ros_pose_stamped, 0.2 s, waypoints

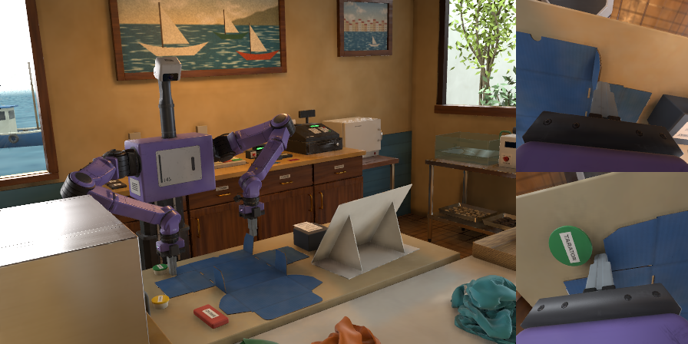R 325 -156 12, 0 -1 -100, 6 100 -1, 0. L 349 200 88, 0 1 -100, 6 100 1, 0. Base. Camera 1896 -823 726, -81 55 -20, 57 82 -5
right_pose: {position: {x: 0.3249, y: -0.1563, z: 0.0122}, orientation: {x: 0.032, y: 0.999, z: -0.003, w: 0.002}}
right_gripper: {position: 0.0000}
left_pose: {position: {x: 0.3488, y: 0.1999, z: 0.0881}, orientation: {x: 0.030, y: 1.000, z: 0.004, w: 0.000}}
left_gripper: {position: 0.0000}
base: {forward: 0.0000, left: 0.0000, turn_left: 0.000}

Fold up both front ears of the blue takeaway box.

right_pose: {position: {x: 0.3255, y: -0.1541, z: 0.0119}, orientation: {x: 0.032, y: 0.999, z: 0.001, w: 0.000}}
right_gripper: {position: 0.0005}
left_pose: {position: {x: 0.3471, y: 0.1598, z: 0.0690}, orientation: {x: 0.031, y: 1.000, z: 0.000, w: -0.001}}
